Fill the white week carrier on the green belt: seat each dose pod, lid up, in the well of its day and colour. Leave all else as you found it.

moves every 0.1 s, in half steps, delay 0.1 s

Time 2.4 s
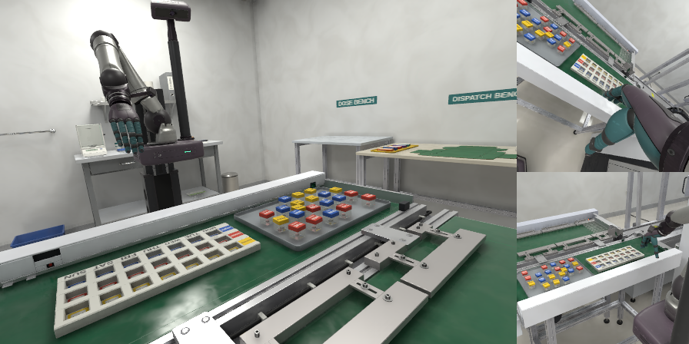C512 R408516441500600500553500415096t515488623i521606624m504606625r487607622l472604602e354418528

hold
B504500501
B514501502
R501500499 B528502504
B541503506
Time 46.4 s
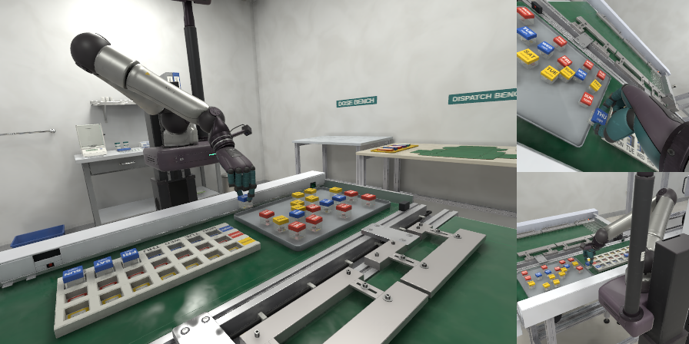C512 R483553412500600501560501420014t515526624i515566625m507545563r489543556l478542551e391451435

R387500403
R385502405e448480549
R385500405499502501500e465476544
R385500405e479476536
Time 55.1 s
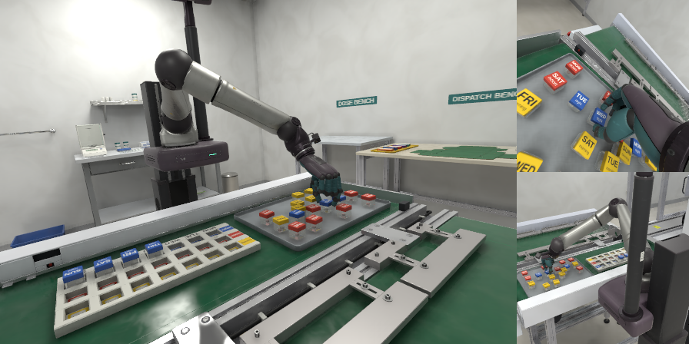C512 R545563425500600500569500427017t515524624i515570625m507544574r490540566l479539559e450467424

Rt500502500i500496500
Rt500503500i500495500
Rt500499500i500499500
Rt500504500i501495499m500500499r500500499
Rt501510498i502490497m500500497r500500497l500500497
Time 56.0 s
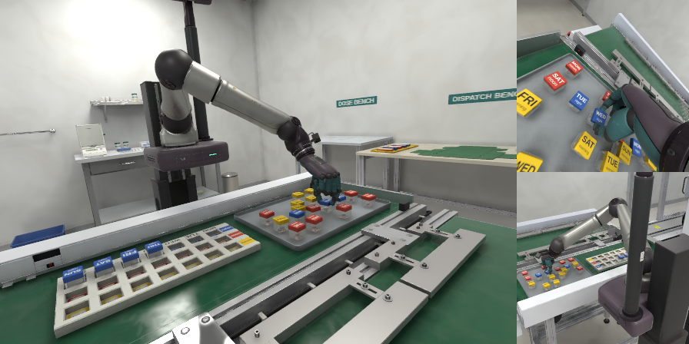C512 R546562426500600500569500427014t515526624i516566625m507544570r490540562l479540556e450467425

R494456500m500500497r500500497l501501498e483480502
R487454495m500500497l500500498
R473460489m500500497r500501497l500500498
R450468479500502500500
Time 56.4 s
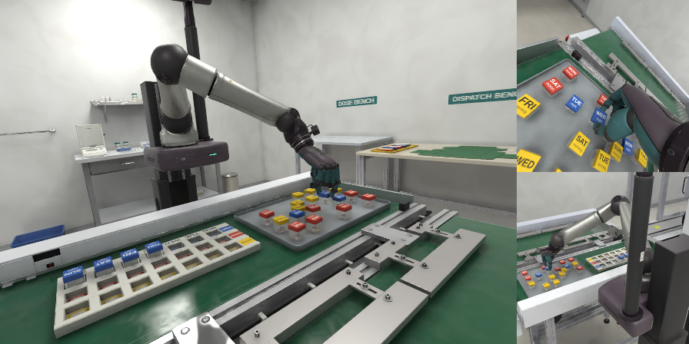C512 R543555424500600500569500427014t515527624i515566625m507544566r490541559l479541553e446463425

R425478467500504500500m500500497r500501498l500501498
R395486453500506500500e405470496
R374494443501506499500e387474497
R362498438501506499500m500501499r500501499e374474503
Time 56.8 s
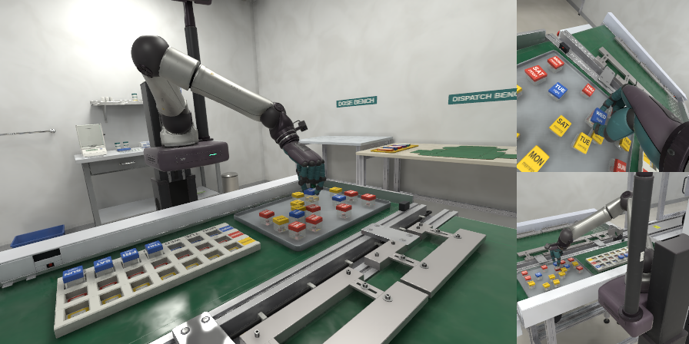C512 R525552416500600500566500425014t515527624i515566625m507544563r490541557l478542551e431457425

R357500437500506500500e374474512
R355500436500506500500e378476522
R355500436501506501500e380476531
R356500435501506501500
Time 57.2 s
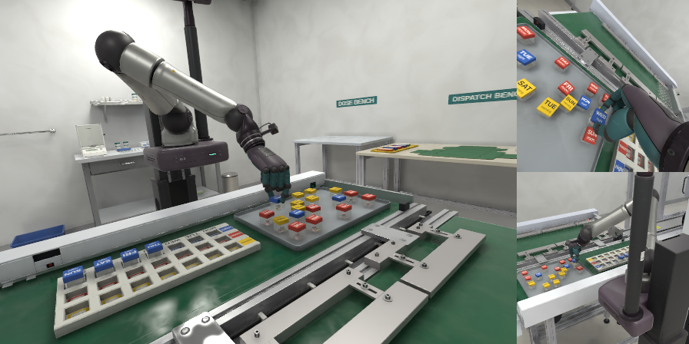C512 R503553406500600500564500423014t515527624i515566625m507545563r490542557l478542551e409452428

R357502437500506500500
R357502437500506500500
R357502437500506500500
R357500437500506500500e426476556
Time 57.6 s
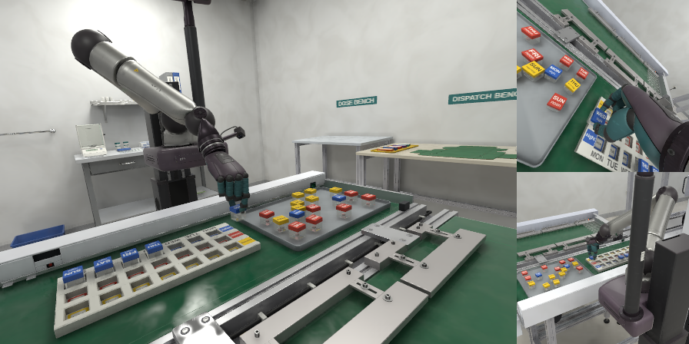C512 R478553395500600500561500421014t515527624i515566625m507545563r490542557l478542551e391448437

R359500438500506500500e438478553
R376500444500506500500e453482544
R395500453500506500500e466486534
R426500468e477494522
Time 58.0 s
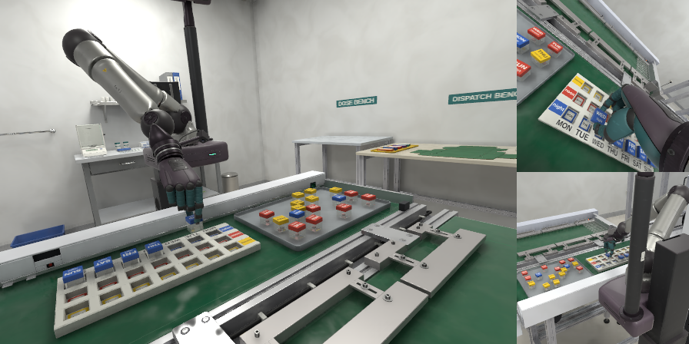C512 R455553385501600501558500419014t515527624i515566625m507545563r490542557l478542551e382445445

R450498479499504501500e483498514
R475498491e490500507
Re497500503
hold
